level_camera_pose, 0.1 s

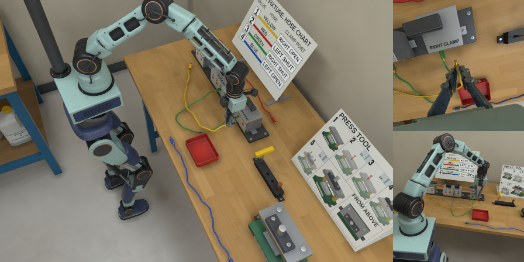R 147 1221 919, -1 100 0, 44 1 -90, 13. Camera 1319, 1 81 58, 100 -1 0
R537805480499600500544501410013

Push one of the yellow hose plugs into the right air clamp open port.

R540812480500600500540500408000
